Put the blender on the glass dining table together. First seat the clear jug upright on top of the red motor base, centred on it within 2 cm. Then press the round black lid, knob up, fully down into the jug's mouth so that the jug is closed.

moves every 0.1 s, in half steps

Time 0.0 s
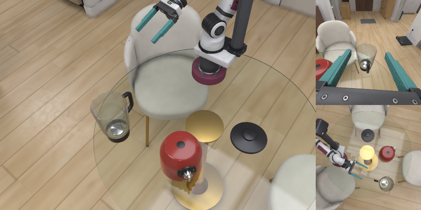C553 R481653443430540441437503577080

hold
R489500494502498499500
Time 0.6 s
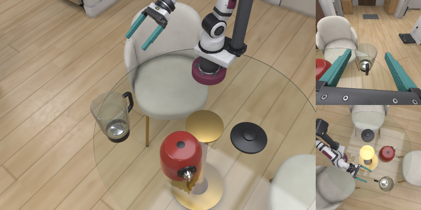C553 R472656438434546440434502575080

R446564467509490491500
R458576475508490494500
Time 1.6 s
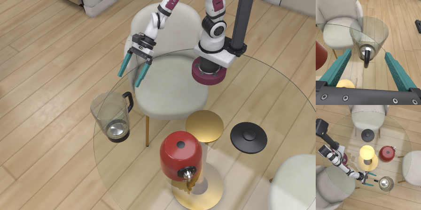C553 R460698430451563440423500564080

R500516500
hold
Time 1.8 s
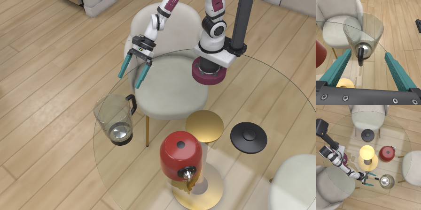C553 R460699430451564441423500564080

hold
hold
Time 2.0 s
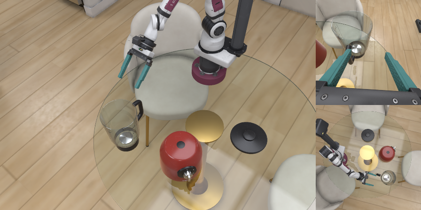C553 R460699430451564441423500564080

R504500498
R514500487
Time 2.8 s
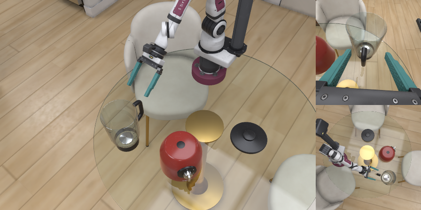C553 R470701420449564442425500566080

R508556483
R500576489
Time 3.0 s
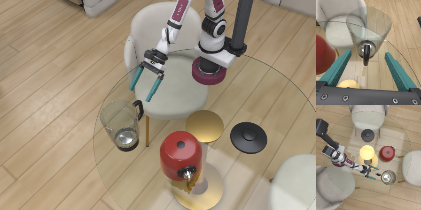C553 R471707418450564442425501566080

R491586491500500500475
R485588485
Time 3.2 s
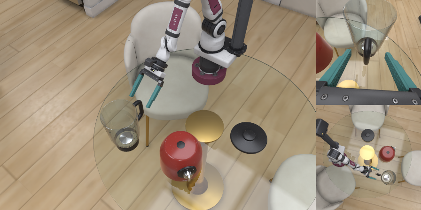C553 R470717417450564442425501566075

R479582477500500500462
R477564473
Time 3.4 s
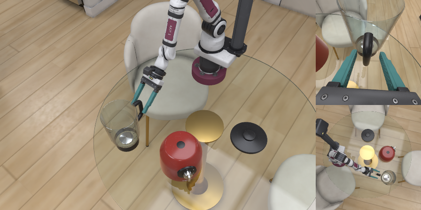C553 R467725415450564442425501566046

R478546475500500500487
R481530478
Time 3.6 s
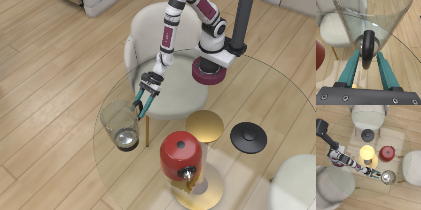C553 R465729412449564442425501566040

R484522483
R491510489
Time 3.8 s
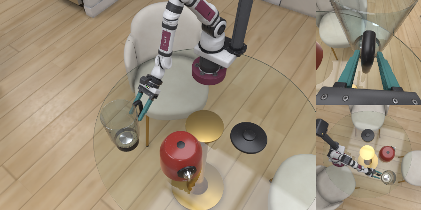C553 R464731411449564442425501566040

hold
hold
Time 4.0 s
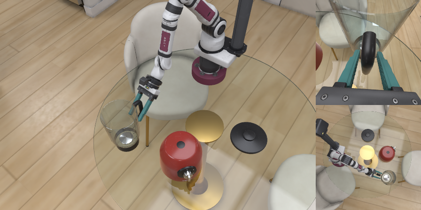C553 R463731410449564442425501566040

R500500500
R500500500498500501460
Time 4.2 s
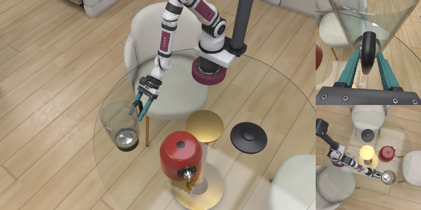C553 R463731410449564442425501566040

hold
hold
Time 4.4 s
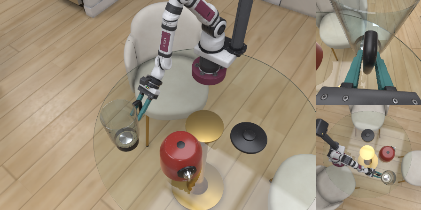C553 R464731410449564442425501566026

hold
hold
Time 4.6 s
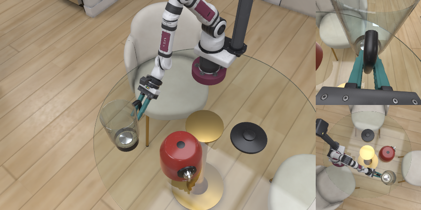C553 R464731410449564442425501566018

hold
R498498501
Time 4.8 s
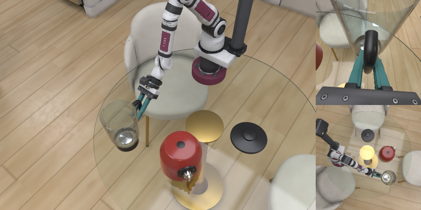C553 R464731410449564442425501566018

R498488501
R498474501
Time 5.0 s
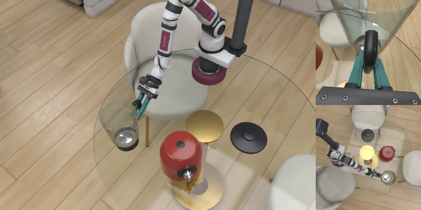C553 R464730411450565443425501566018

R499456498499500503500
R498442496
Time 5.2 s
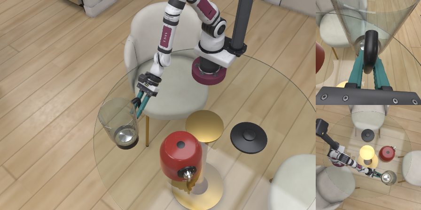C553 R464726411450566443425501566018

R499434498
R499436498
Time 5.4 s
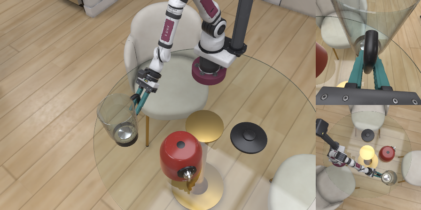C553 R464719411450566443425500566018

R499448498
R499460498
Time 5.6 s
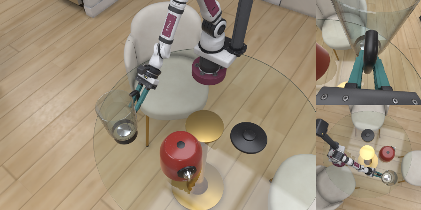C553 R464715411450565443425500566018

R498476501
R498488501
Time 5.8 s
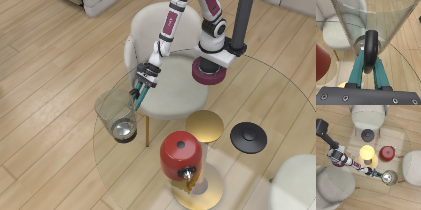C553 R464713411450565443425500566018

hold
hold
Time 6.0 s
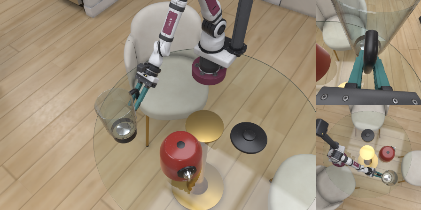C553 R464713411450565443425500566018

R501486497496496502500
R503476497496492502500
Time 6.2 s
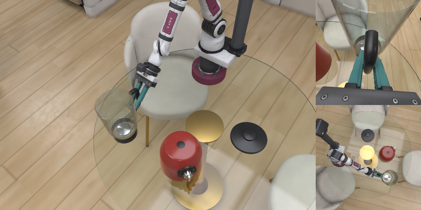C553 R464713410451565442424501565018

R505466496497490503500
R507458495497488503500
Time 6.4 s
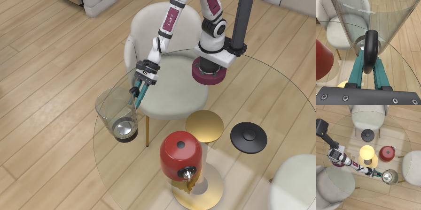C553 R465709410454565440421501562018

R508456494497486503500
R509454491495484504500
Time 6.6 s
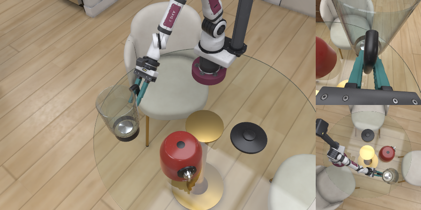C553 R466706409457565438418501557018

R513454490495484504500
R515452489496484502500
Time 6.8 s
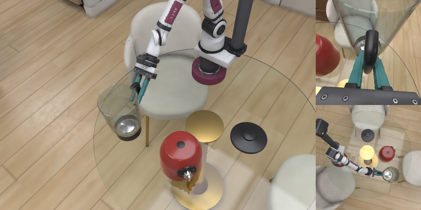C553 R468702408461565435414501552018

R520448487496482502500
R529446483495480502500
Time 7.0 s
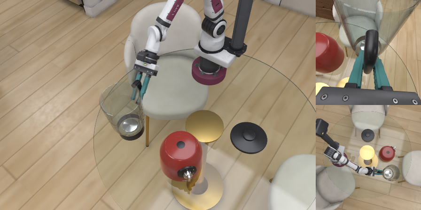C553 R470697407466566433411501546018

R541442475495476502500
R555442467496470502500
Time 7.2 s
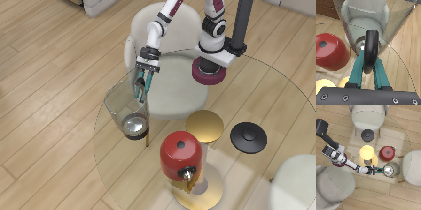C553 R475693404473566430407502537018

R570446460495466502500
R581452455495464502500
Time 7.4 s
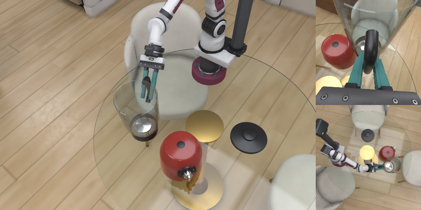C553 R483688400482565427403501525018

R586466453496464502500
R587474450496464500500
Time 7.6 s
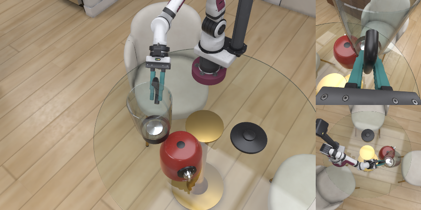C553 R492685396491566426401501513018

R583482455494466501500
R574488461494470501500
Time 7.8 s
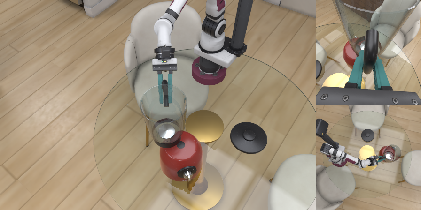C553 R500684392500566425400501501018

R559492470496476500500
R541492480495482498500
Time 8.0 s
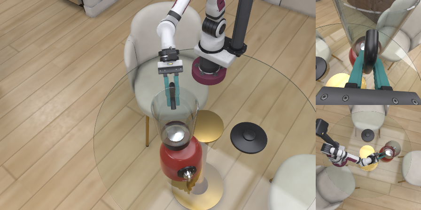C553 R505684389506566425400501492018

R521494488
R508494494
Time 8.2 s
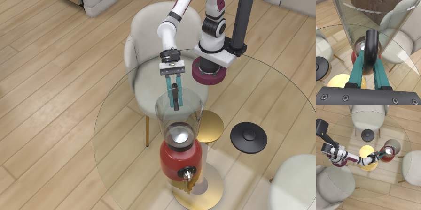C553 R507684388508565425400501490018

hold
hold
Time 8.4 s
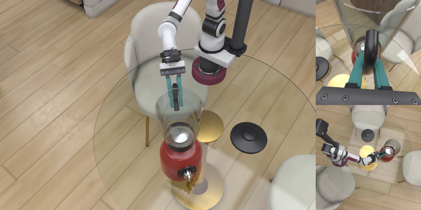C553 R507684388508565425400501490018

hold
R500496500494500501500
